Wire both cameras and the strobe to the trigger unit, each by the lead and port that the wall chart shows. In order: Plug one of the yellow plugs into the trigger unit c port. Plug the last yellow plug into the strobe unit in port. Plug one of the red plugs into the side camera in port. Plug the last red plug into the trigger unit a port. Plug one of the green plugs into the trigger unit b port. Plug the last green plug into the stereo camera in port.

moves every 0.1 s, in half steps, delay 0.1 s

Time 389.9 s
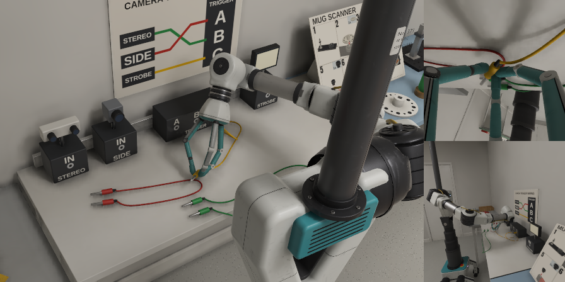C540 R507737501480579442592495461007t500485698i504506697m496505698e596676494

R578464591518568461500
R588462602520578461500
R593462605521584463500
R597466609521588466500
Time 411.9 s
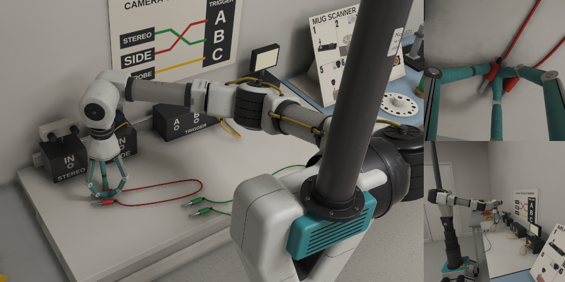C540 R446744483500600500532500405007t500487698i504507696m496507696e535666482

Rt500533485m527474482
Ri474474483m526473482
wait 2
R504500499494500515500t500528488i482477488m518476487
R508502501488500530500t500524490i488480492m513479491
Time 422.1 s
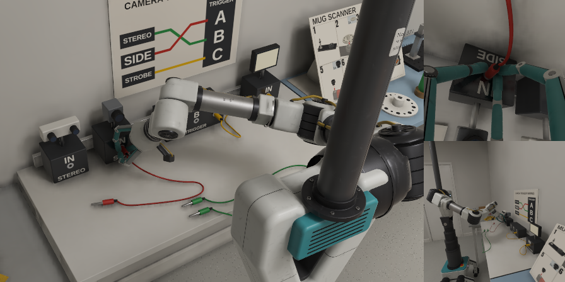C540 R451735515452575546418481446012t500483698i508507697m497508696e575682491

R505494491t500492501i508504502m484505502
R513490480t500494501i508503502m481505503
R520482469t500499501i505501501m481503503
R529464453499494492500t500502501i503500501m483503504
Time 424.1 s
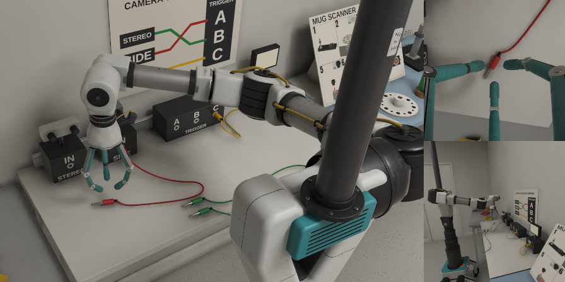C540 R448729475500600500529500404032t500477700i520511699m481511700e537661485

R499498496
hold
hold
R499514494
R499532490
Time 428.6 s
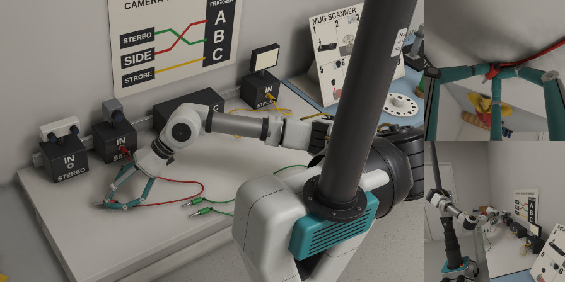C540 R449744474437576482529501404008t500486699i503508696m495507697e583691486

R500472498
R500456498i494490497m508491496
R497460496
hold
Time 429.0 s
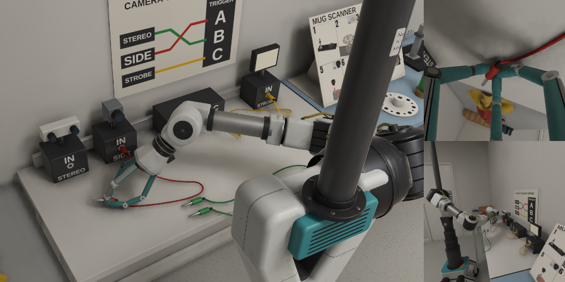C540 R449741474437575482529501404008t500486699i504507696m495507697e583690487

R500490498
hold
hold
hold
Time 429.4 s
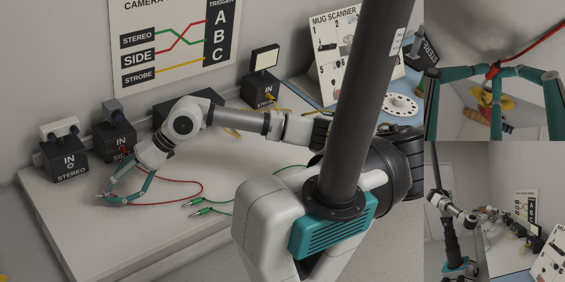C540 R449738474437575482529501404008t500486699i504507697m495507697e583689487

R512492512497510494500t500522491i483484490m517485490
R527484530492520489500t500534485i470477481m530477481
R545474554489534481500t500534484i469476480m531477480
R562468574488546475500t500535484i469476480m533477479
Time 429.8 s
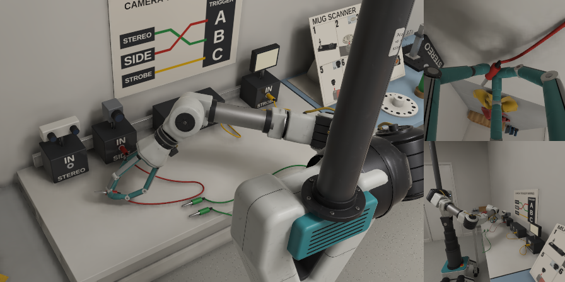C540 R453736478439578485520496402006t500487698i503507696m496507696e585687489

R577462594488560472500
R591462606487570470500t500534485
R604466612487574470500
R610474611490576473500
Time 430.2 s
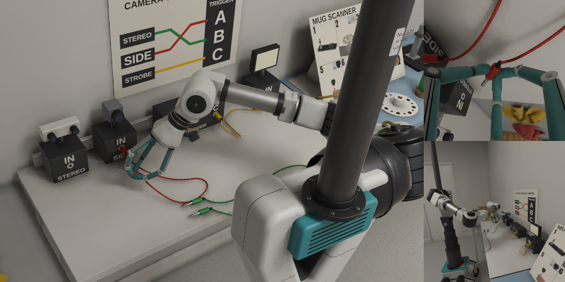C540 R467731496449586499483489402007t500487698i503507696m496507696e592679493

R617486608492574477500
R621498603495574481500e568466506
R614506598498570484500
R600512590500566488500
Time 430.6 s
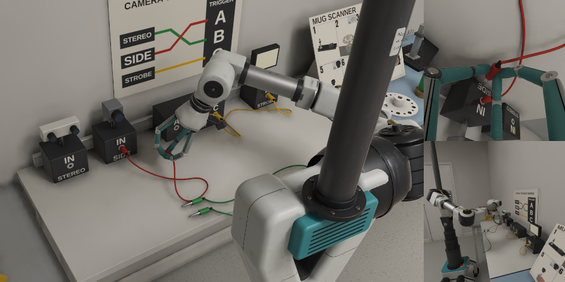C540 R485731512461591512448489415007t500487698i503507696m496507696e600675494

R569514583502560490500
R535514574503552493500
R504510556503540495500
R488508540504530497500
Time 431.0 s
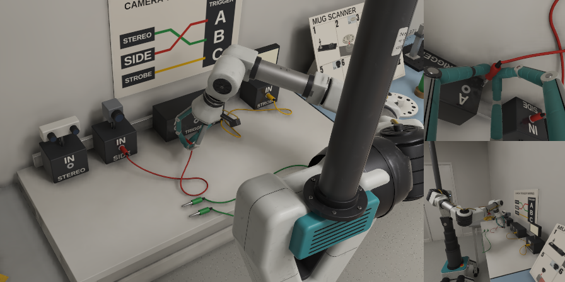C540 R496733527471593524423492437006t500487698i503507696m496507696e605673494

R487502522504518497500i470475479
hold
R496498501
hold
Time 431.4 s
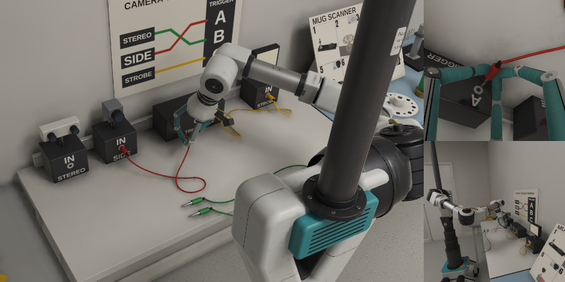C540 R495734531475593528417494445006t500487698i503507696m496507696e601673495

hold
R495500507502498500500
R490500516502498502500
R487500520502498502500
R487498518
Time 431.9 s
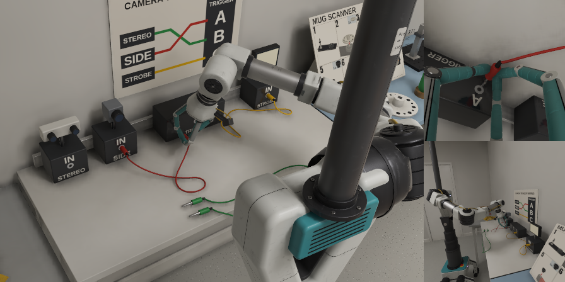C540 R494735533475592528417494445006t500487698i503507696m496507696e600673495

R488498514
R489496510
R493498505
R496498503
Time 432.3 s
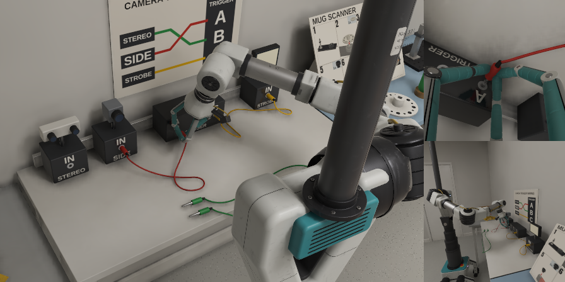C540 R492735536474592529417494444006t500487698i503507696m496507696e598673495

hold
hold
hold
R496498503
R493498507
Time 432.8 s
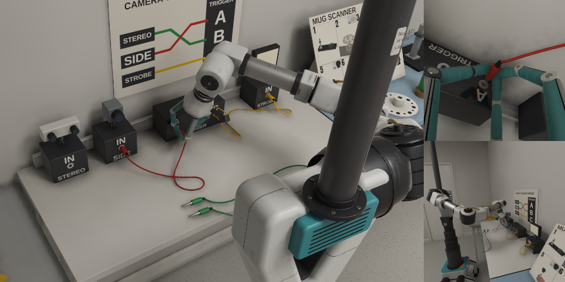C540 R492735536474592529417494444006t500487698i503507696m496507696e598673495

R490498512
R488498514502500502500
R488498514511500508500
R488500512522500515500
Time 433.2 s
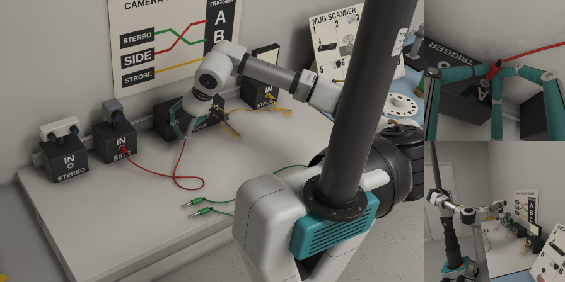C540 R491735538473592530417494444006t500487698i504507696m497507696e597673495

R491504507531502520500
R491504509536502523500
R488504514534502523500
R485504518527500520500i467477480m530477480
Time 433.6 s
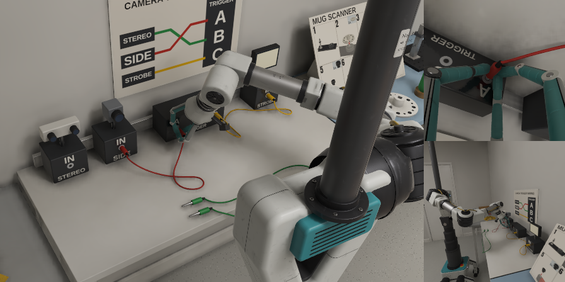C540 R490735539464582545417494444007t500487698i506507696m499507695e604676493

R483502521518500513500e515508494
R481500523m528477482
R483500521m526477483
hold
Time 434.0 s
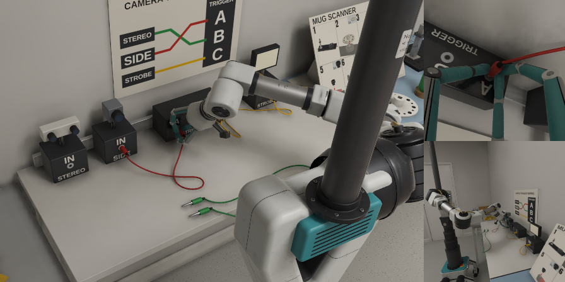C540 R489735541460577550417494444008t500487698i508506697m503507693e606677492

R486500514i463477478
hold
hold
R488500512
R486500514
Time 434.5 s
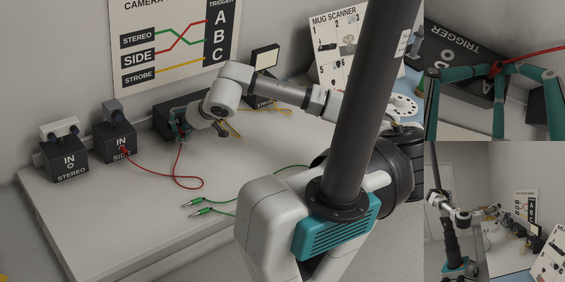C540 R488735542460576551417494444008t500487698i509506697m503507693e605677492

hold
hold
R488500514
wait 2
R484500517
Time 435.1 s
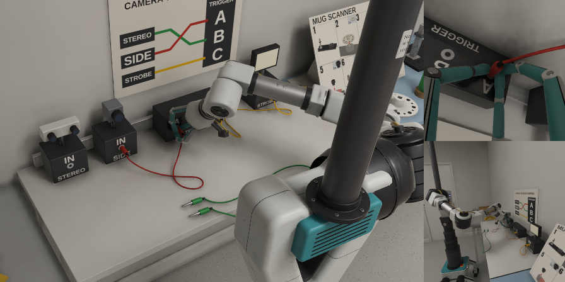C540 R488735542460576551417494444008t500487698i509506698m504507693e605677492

R483500519
R483500521
hold
hold
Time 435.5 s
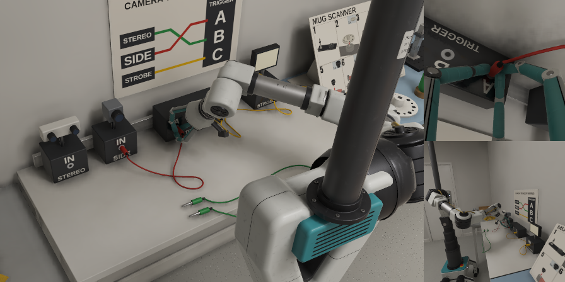C540 R488735542460576551417494444009t500488698i509506698m504508693e605678492

hold
R491500509t500517494i480488491m512488493
R498498500500500500500t500499500i500500501m500499500
R501498496i501500500m499500500
R503498491t500498500i500500499m498500500
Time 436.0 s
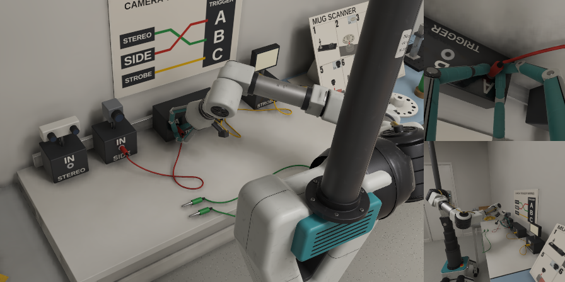C540 R488735542460576551417493444012t500486698i512507699m504509693e605678492

R505496481i500501499m498500500
R509494466502500500500m498500500
R516494459
R518496459
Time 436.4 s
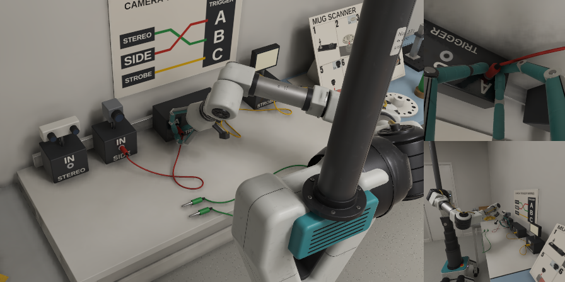C540 R489734539460576551417494444014t500483698i512507698m502509693e607678492

R514498470
Rt500503499
Ri500499500
R501498496
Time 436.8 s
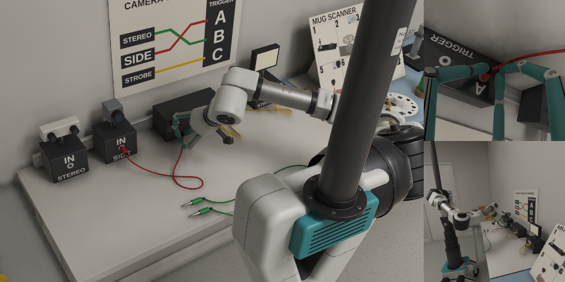C540 R491734535460576552417494444013t500484698i512508698m501509693e610678491

hold
Rt500502500
Ri500499499
hold
R501496494
R502496490500498500500
R501498492
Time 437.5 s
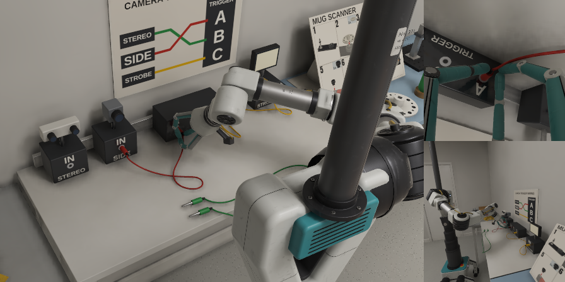C540 R492734535460576551417494444012t500485698i511508698m501509693e610678491

Rt500501500
Ri501499500
Rt500501499
hold
Rt500501499
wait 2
Rt500495502i500499502m490496506
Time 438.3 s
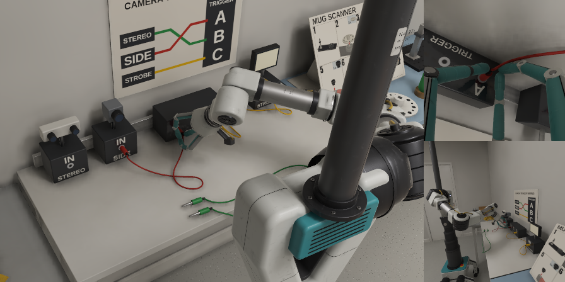C540 R492734535459576551418494443013t500485697i511507698m501509693e610678490

hold
Ri499498501m494497504
R500498498i496497500m502498501
Ri496497500m503498500
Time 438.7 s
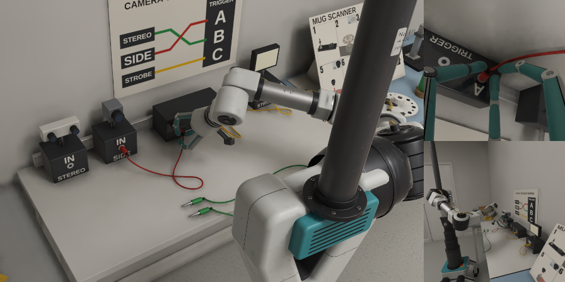C540 R492734534459576551418494443015t500480699i511507699m492505699e610678490

Ri496497500m504497500
Ri495497500m504497500
Ri495497499m504498500
Ri494496499m504498500
Ri494496499m505498500
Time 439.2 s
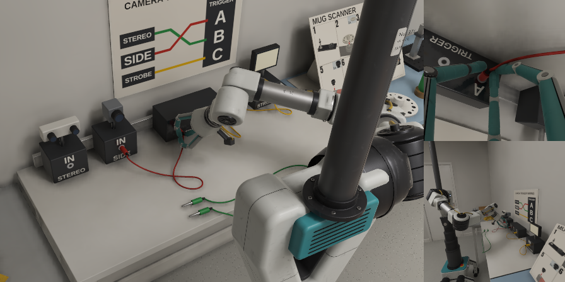C540 R492735534459576551418494443008t500480699i507504701m497501700e610678490

hold
Ri493496499
Rt500501500i494497498m505498498
Rt500508498i486492494m513494494
Rt500504501i492496498m504499499
Rt500499500i496498498m503500499
Rt500506498i486492494m513494495
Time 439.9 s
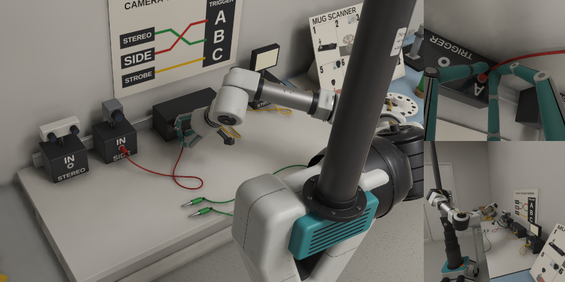C540 R492734534459576551418494443005t500482699i506504702m498500701e610678490

Rt500515495i476486488m522489489
hold
Rt500508498i484491493m514494494
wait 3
R498498500
R496498503e497492505
R493498507
R492498511t500510497i481489491m516493492
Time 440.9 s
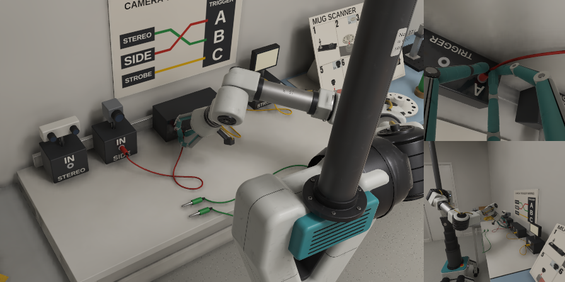C540 R492735534459576551418494443003t500484699i505503701m499499700e610678491

R488498514t500512496i479487489m518491491
R488496516t500514495i476486488m519490490
R488496516t500516495i475483487m520489490
R488496516t500518494i475479486m520489490
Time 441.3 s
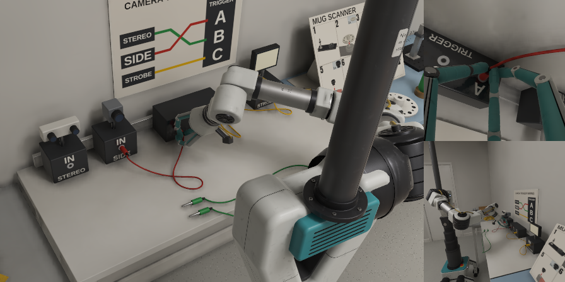C540 R491735536460576551418494444006t500484698i501507701m504497697e609678491

Rt500519494i475478485m520488489
hold
Rt500518494
hold
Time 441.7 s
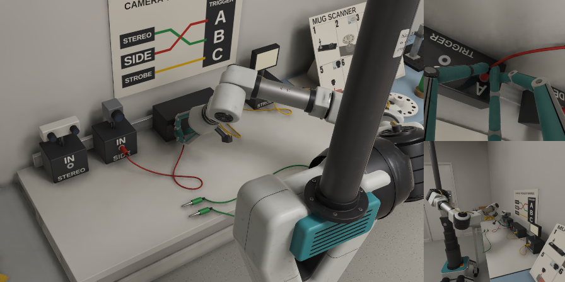C540 R490735536460576551417494444010t500484698i493507698m507497697e608678491

hold
R496498503
R499498496i484480488m517489490
R501498494t500513497i492485492m508494494
R503498491t500505500i509494498m492504500
R503498491t500499502i521501501m480511503
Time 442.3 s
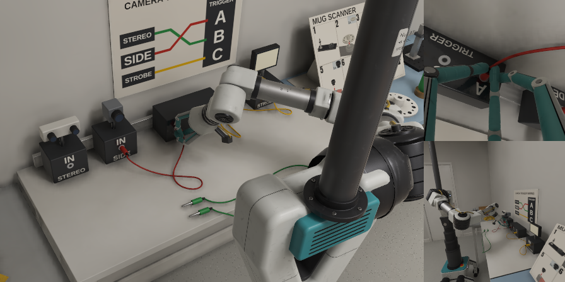C540 R490735536460576551417494444010t500484698i492507698m506497697e608678491

R503498491i522501502m478512503
R503496491t500499501m478512504
R503494491i505500500m490505501
R504488487m499500500
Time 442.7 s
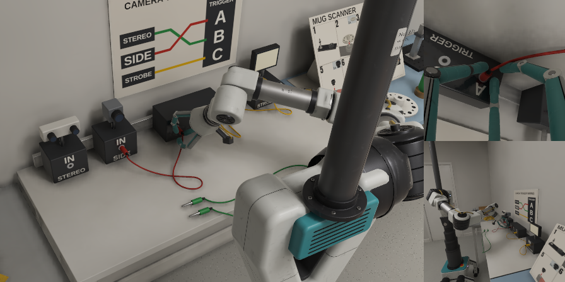C540 R491735536459576551418494444022t500483700i513509699m484509699e610678491

R508476483m503498500
R516456473m503498500
R522442468
R518452473m501500500
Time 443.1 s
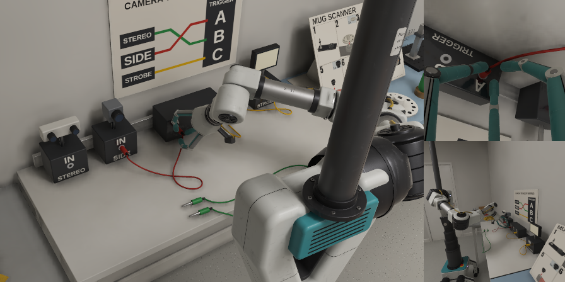C540 R492732533459576551418494443023t500482700i515508699m484509700e611677491

R509472482
hold
hold
hold
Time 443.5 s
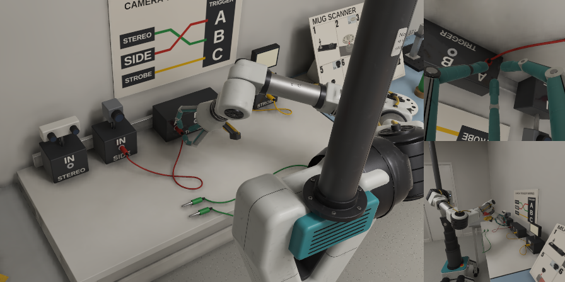C540 R495726530459576551418494443022t500482700i515508699m485509700e613675491

R499496496
R499496494500498498500t500498500i502502501m498501500
R503496481500492490500t500495500i504503501m496502500
R507494465501482480500i504503500m496502500
R511492442501466467500e490470514
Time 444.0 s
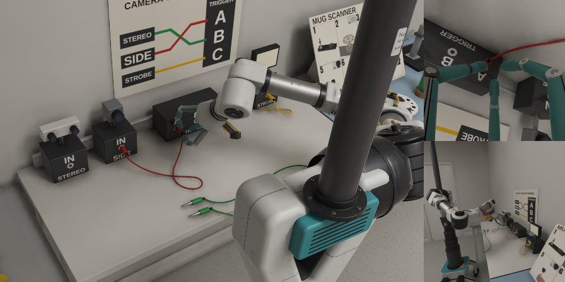C540 R495726530460576550418495442027t500480700i517510700m483510700e613675491

R515492423500452458500e487462518
R520490404498438448500
R524490389495428442500
R527492381491420441500
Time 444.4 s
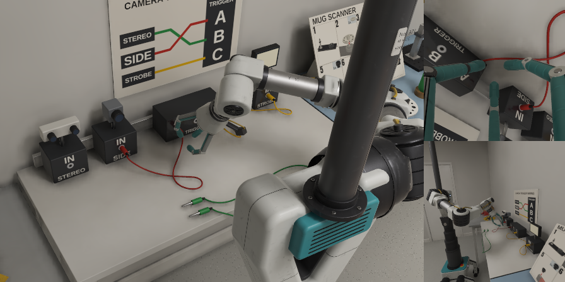C540 R498725518466584542434511425032t500477700i520512699m480511700e611670494

R526494379489416443500
R527500381486412446500
R527504381482412450500
R526508387479414457500
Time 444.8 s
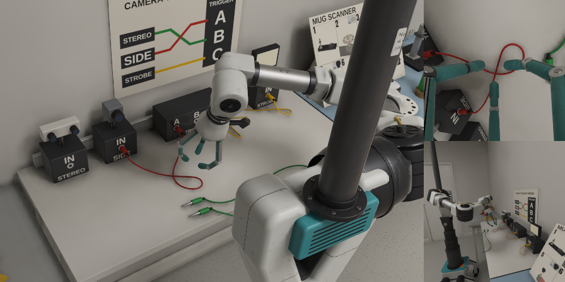C540 R504726496481595523487521403032t500477700i520512699m480511700e603664498

R523508397478420463500
R521508412479432471500
R515508427483444478500e476496504
R512506446485458484500
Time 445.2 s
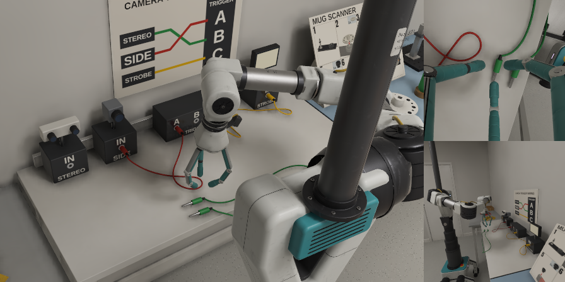C540 R509728479495600507533508406032t500477700i520512699m480511700e596664499

R508504460488470490500
R505500477493482495500
R502500488
hold
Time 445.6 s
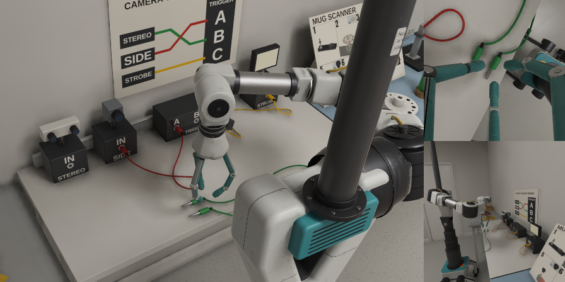C540 R510728472500600501548501412032t500477700i520512699m480511700e594663499

hold
hold
R499512494
R500530490500500498500
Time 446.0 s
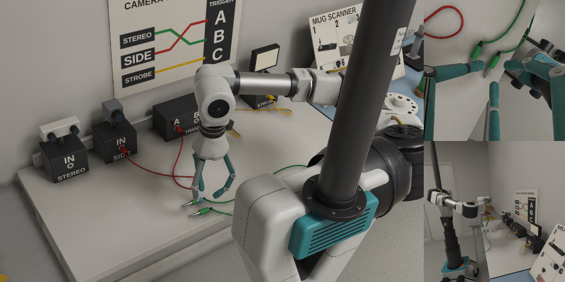C540 R510729472500600500549500413032t500477700i520512699m480511700e594663499

R500552488
R500564488
R500562490
R501552492
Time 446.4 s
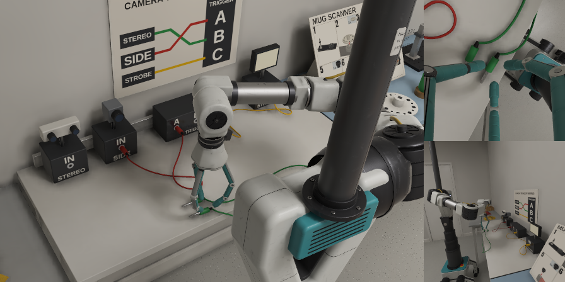C540 R511738470501600500549499413032t500477700i520512699m480511700e594668497

R499536494
R499522496
R498510498
R500504498
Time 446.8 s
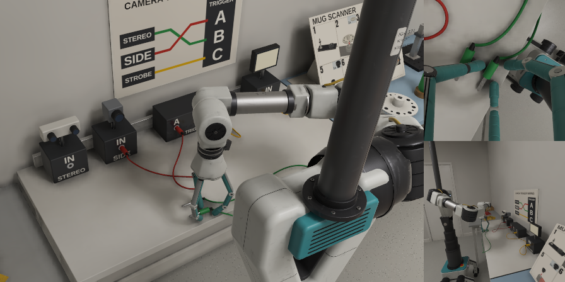C540 R511743470501600500549499413032t500477700i520512699m480511700e595670497

hold
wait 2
R500498498t500504500i498498500m503499500
Rt500506500i496497500m505498500
Rm505497500
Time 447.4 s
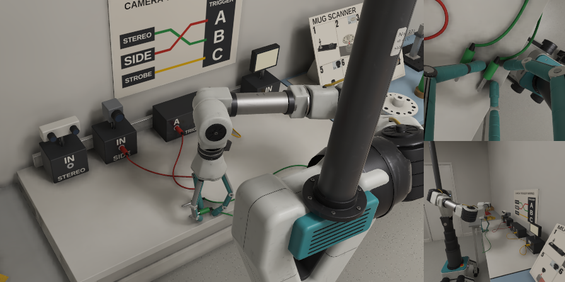C540 R511743470500600500549500413029t500480700i519511699m482510700e595670497

Rt500506500i496498500m505497500
Rt500506500i496498500m505497500
Rt500501500i496498500m501499500
Rt500508497i492495497m509494496
